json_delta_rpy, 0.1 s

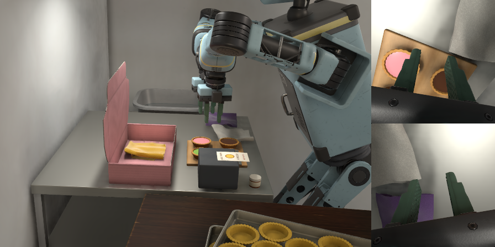R 387 -30 86, 0 6 -100, 98 17 1, 35. L 369 71 88, 1 -4 -100, -99 -17 0, 33. Base. Camera 458 1451 580, 0 -94 -35, -100 -1 3

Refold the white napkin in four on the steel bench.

{"right": {"position": {"x": -6.9, "y": -3.5, "z": -6.0}, "rotation": {"roll": -0.1, "pitch": 0.6, "yaw": 0.4}}, "left": {"position": {"x": -7.9, "y": -3.5, "z": -5.9}, "rotation": {"roll": 0.1, "pitch": 0.6, "yaw": 0.5}}}
